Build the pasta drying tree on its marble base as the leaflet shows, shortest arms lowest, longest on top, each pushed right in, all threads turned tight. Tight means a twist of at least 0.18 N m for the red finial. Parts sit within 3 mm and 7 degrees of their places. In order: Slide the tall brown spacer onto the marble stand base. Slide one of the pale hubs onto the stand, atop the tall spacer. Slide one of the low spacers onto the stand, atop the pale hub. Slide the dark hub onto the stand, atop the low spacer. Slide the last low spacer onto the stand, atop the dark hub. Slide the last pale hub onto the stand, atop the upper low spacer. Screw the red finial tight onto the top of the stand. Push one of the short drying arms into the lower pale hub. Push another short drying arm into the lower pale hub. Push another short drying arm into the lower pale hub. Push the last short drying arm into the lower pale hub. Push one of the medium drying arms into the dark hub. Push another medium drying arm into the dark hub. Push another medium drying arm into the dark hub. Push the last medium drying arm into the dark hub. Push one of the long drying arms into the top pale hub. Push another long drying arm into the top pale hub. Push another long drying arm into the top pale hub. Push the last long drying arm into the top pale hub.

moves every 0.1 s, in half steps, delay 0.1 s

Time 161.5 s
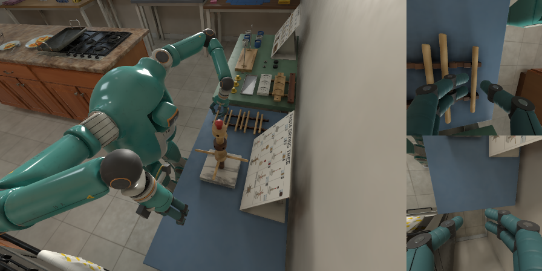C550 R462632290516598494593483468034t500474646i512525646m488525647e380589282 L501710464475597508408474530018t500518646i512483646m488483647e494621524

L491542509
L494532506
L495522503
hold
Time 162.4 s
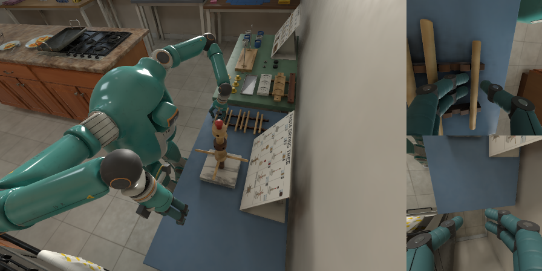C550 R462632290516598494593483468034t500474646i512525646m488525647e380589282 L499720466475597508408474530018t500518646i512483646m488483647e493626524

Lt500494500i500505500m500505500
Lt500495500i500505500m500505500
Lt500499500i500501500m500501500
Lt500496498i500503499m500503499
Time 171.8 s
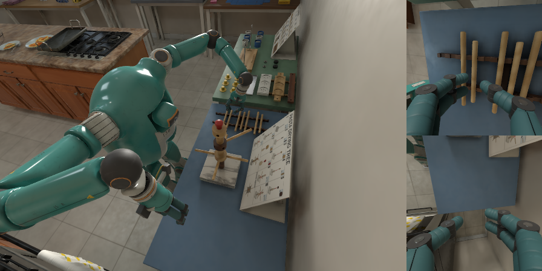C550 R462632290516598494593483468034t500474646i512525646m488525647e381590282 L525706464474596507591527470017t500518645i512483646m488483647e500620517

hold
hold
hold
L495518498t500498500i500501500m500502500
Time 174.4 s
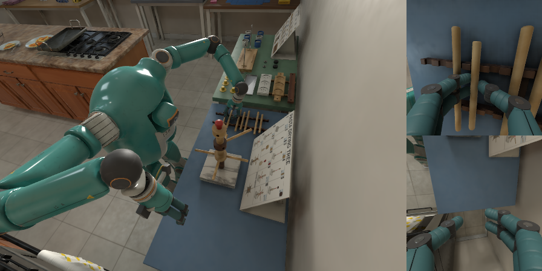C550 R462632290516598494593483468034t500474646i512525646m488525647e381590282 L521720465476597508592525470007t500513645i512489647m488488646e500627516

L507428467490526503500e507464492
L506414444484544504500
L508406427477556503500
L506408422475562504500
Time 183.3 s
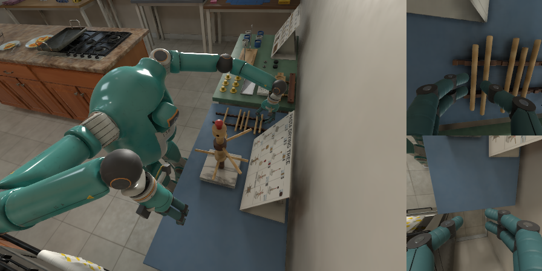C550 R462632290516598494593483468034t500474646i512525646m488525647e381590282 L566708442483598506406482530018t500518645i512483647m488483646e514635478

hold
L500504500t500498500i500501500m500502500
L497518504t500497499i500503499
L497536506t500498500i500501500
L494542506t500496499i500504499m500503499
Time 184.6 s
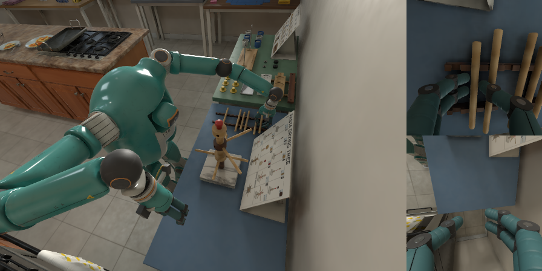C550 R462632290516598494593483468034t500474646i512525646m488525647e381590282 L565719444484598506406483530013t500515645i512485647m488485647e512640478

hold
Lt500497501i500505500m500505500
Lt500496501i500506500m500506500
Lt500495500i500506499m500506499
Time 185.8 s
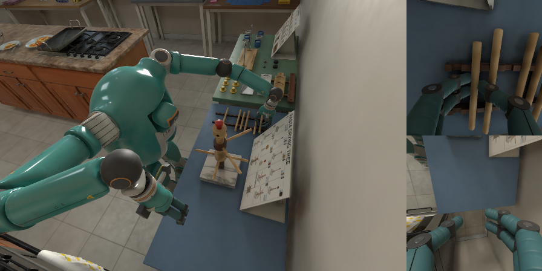C550 R462632290516598494593483468034t500474646i512525646m488525647e381590282 L565719444484598506406483530007t500513645i512489647m488489647e512641478

L490458494496504502500
L461444482492510507500
L428444471488516511500
L409446465483518511500
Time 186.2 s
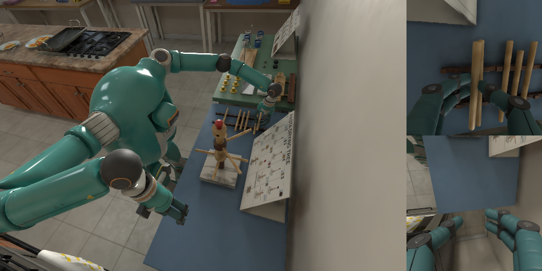C550 R462632290516598494593483468034t500474646i512525646m488525647e381590282 L559710441481598503408481535007t500513645i512489647m488489647e512637483

L397450460480520513500
L393454458480522513500
L394454455480522513500
L394456455481522510500
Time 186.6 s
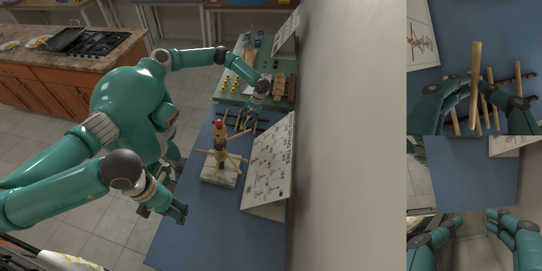C550 R462632290516598494593483468034t500474646i512525646m488525647e381590282 L537700432473596493417480552007t500513645i512489647m488489647e509633496

L395458452481522508500
L396458450482522505500
L396456447484520504500e501490502
L400456445487520500500
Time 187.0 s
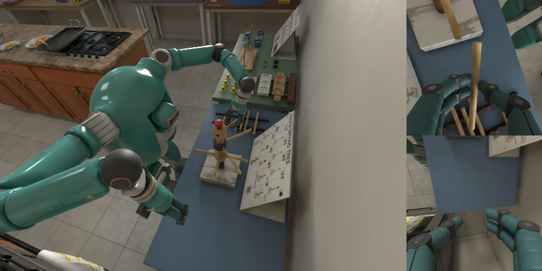C550 R462632290516599494593483468034t500474646i512525646m488525647e381590282 L514691422467593485427485567007t500513645i512489647m488489647e508632501

L402456441491520496500
L406454435495520491500
L411452428497518486500
L417452422501516481500
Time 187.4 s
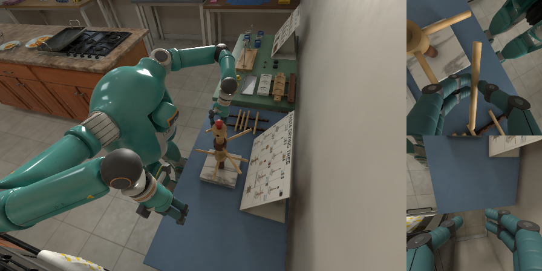C550 R462632290516599494593483468034t500474646i512525646m488525647e381590282 L494681408470594485437492578007t500513645i512489647m488489647e511630495

L420452416507516476500
L430454408509514470500
L437456400508512468500
L446460395503510469500e480436340
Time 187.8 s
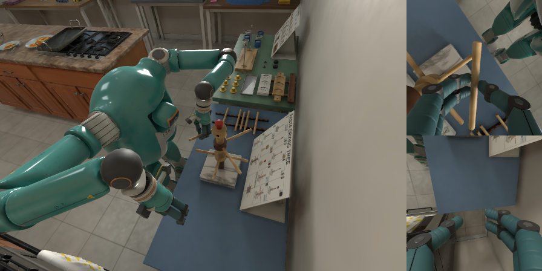C550 R462632290516599494593483468034t500474646i512525646m488525647e381590282 L478671390488599492446500584007t500513645i512489647m488489647e516622467

L454466393495510469500
L464476395482510476500
L476488404473510483500
L497506436476508490500
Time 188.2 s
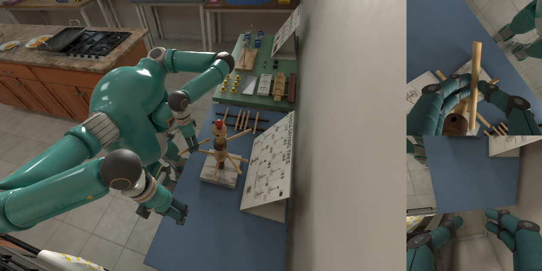C550 R462632290516599494593483468034t500474646i512525646m488525647e381590282 L468664367508599486454516587007t500513645i512489647m488489647e510611437

L511518469486504496500
L512516489
L505506497496500500500
hold
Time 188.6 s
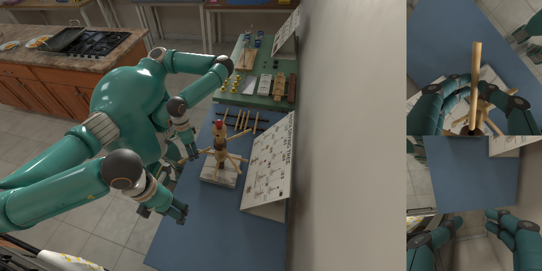C550 R463632290516599494593483468034t500474646i512525646m488525647e381590282 L470667360511597477457525587007t500513645i512489647m488489647e508613434

hold
L506502503502500499500
L512502505501498497500
L515502506501498497500
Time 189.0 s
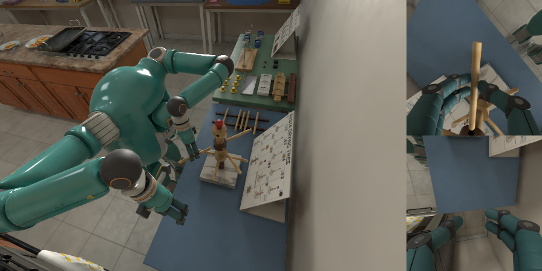C550 R462632290516598494593483468034t500474646i512525646m488525647e381590282 L471667360512597477457526586007t500513645i512489647m488489647e509613434

L512502505
L506502503
hold
hold
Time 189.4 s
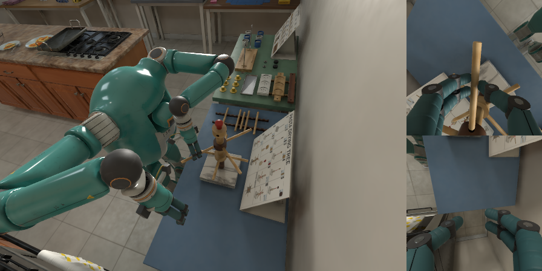C550 R462632290516598494593483468034t500474646i512525646m488525647e381590282 L473667361513597477456526586007t500513645i512489647m488489647e509613436

hold
L503498501
L504498503
L506500503
L506500503
hold
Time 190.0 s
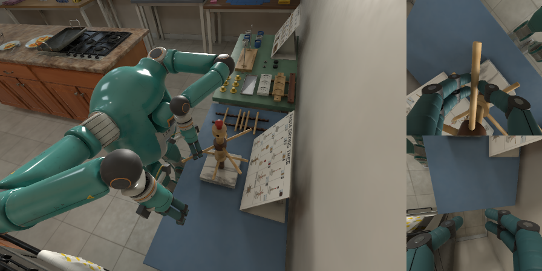C550 R462632290516598494593483468034t500474646i512525646m488525647e381590282 L474667362513597477456526586007t500513645i512489647m488489647e510613437

L504500503
L506500503
L508500502
L509502504502500499500
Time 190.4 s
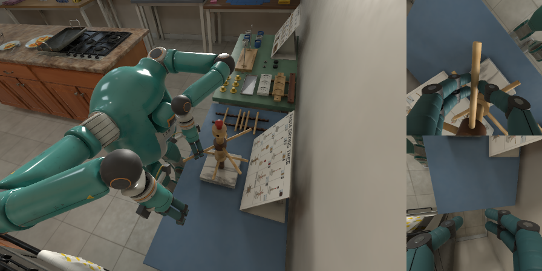C550 R462632290516598494593483468034t500474646i512525646m488525647e381590282 L475667362513597477456526586007t500513645i512489647m488489647e510613438

L509502504
L509502504501500497500
L509500504
L507500505
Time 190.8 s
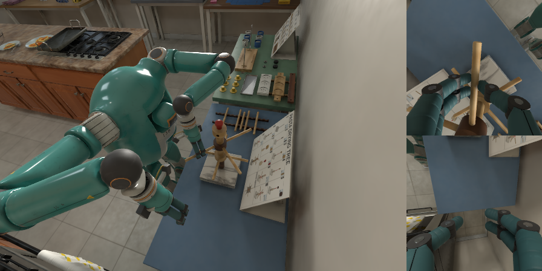C550 R462632290516598494593483468034t500474646i512525646m488525647e381590282 L477668363514597478457526586007t500513645i512489647m488489647e510613439

L507500505
L506500503
L500500500
hold
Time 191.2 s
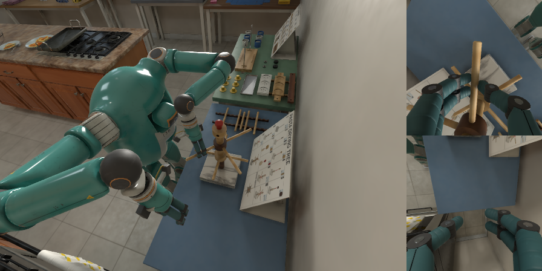C550 R462632290516598494593483468034t500474646i512525646m488525647e381590282 L478668364514597478457526586007t500513645i512489647m488489647e511613440

hold
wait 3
L500498500t500490496i500508497m500508497
Lt500496499i500504499m500503499
L500498500t500501500i500499500m500499500
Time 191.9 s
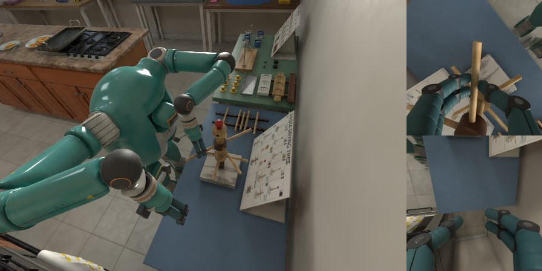C550 R462632290516598494593483468034t500474646i512525646m488525647e381590282 L478667364514597478457526586007t500513646i512489647m488489647e511613440

L500496500t500502500i500498500m500498500
L499488503t500503500i500497500m500497500
L497480506t500504500i500496500m500496500
L497466511500496500500i500496500m500496500
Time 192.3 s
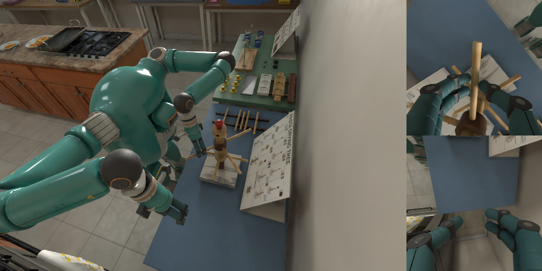C550 R462632290516598494593483468034t500474646i512525646m488525647e381590282 L477666364514597478457526586013t500516646i512486647m488486647e511612440

L496454518499488503500t500501499
L500440534497466511500
L507434551495446516500m500500499
L511434558496436518500i500500499
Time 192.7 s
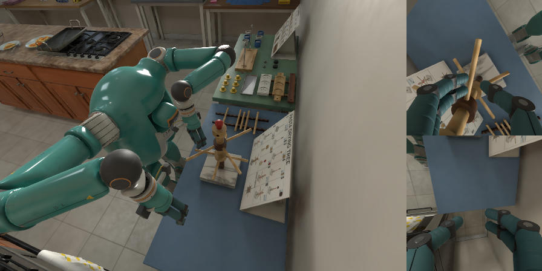C550 R462632290516598494593483468034t500474646i512525646m488525647e381590282 L477655370513597479441525576018t500518645i512483647m488483647e511607443

L512440560496434518500
L513446557496434518500
L515450558496432518500
L518454558497432515500
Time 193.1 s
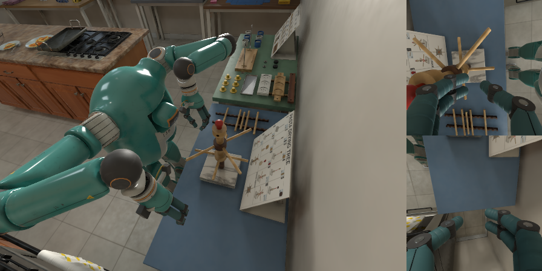C550 R462632290516598494593483468034t500474646i512525646m488525647e381590282 L480642382510597480409517538017t500518645i512483646m488483646e513600455

L521458559497432515500
L522466558497432515500
L525474559499432514500
L529482562499432514500
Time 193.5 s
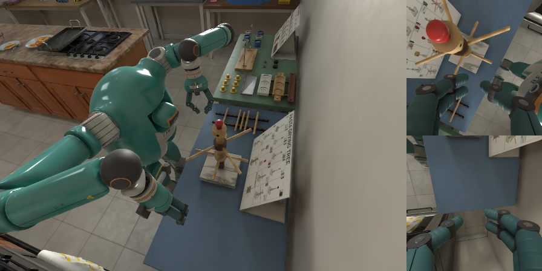C550 R462632290516598494593483468034t500474646i512525646m488525647e381590282 L484633395509598482401507487017t500518645i512483646m488483646e513595469

L534492563498434513500e485488581
L540506565497434511500
L545518567497432511500
L553538569499430510500
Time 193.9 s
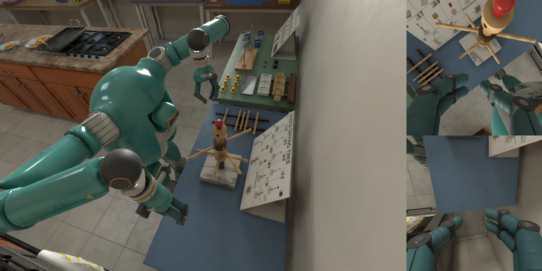C550 R462632290516598494593483468034t500474646i512525646m488525647e380590282 L492632409509598484419497441017t500518645i512483646m488483646e510593486

L559550568498432508500
L561564567498434508500
L565576565498432508500
L564582563498432508500
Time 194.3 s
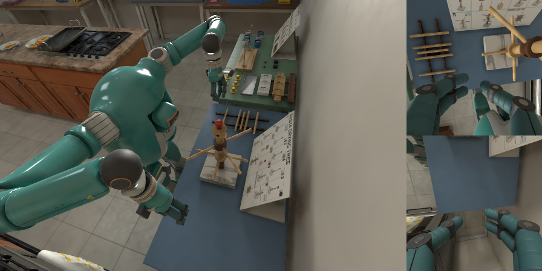C550 R462632290516598494593483468034t500474646i512525646m488525647e381590282 L505644424509599486460491409017t500518645i512483646m488483646e504599505

L562586560498432508500
L560588556499432510500e475524543
L556586554500432509500
L553582551500432509500
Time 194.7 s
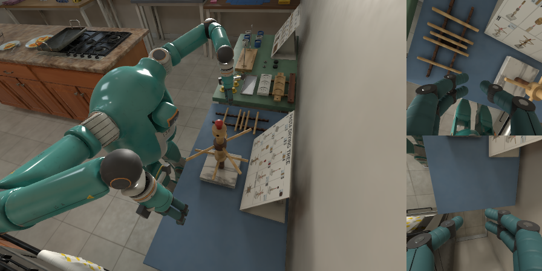C550 R462632290516598494593483468034t500474646i512525646m488525647e381590282 L519663437508599489510488401017t500518645i512483646m488483646e498606516

L549582549500432509500
L546582548502432508500
L545582546502432508500
L544582544502432508500
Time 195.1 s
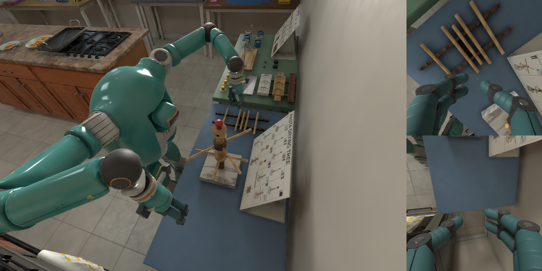C550 R462632290516598494593483468034t500474646i512525646m488525647e381590282 L531684449505600495564492423017t500518645i512483646m488483646e497614520

L543582542505432509500
L540584540505434509500
L536582537506440506500e509532488
L522570524504460503500
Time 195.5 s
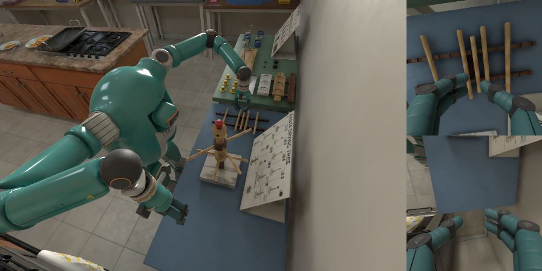C550 R462632290516598494593483468034t500474646i512525646m488525647e381590282 L538700457501600499590499457017t500518645i512483646m488483646e498620519

L512552509500482500500
L504528503500494500500
L500508500
hold
